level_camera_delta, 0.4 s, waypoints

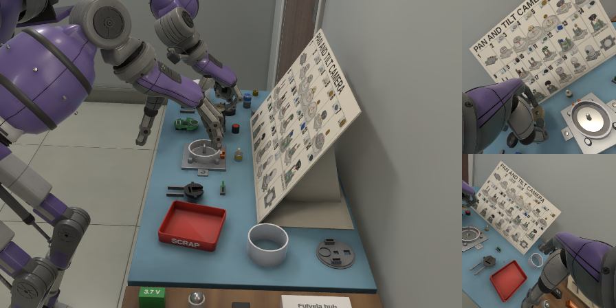R -63 410 665, 0 100 0, 98 0 17, 96, tips 15 -12 123, 21 106 124, 4 106 125, -13 107 122. L 1 548 1020, 0 100 0, -100 0 -2, 14, tips 17 -26 107, 17 -66 108, 6 -45 63, -10 -44 56. Base. Camera 633, 3 55 83, 100 -6 0

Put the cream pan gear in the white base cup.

R500500500500500500500t500500500i500500500m500500500r500500500 L474520426500502500486t500494497i502509496m500500500r500500500
